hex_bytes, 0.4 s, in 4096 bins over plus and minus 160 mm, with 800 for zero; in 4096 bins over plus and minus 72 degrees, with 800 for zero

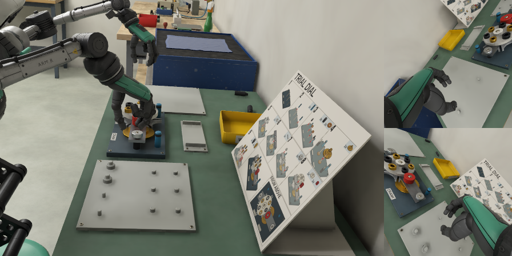R -112 371 848, -1 100 2, 86 0 51, 27, tips 15 26 124, 24 67 125, 7 68 125, -10 40 66, -21 39 60. L -155 369 1439, 1 100 0, -93 0 37, 45, tips 15 -16 124, 24 -76 125, 6 -76 125, -10 -41 66, -21 -39 60. Base. Camera 505, 3 40 92, 100 -9 0

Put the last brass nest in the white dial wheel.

done
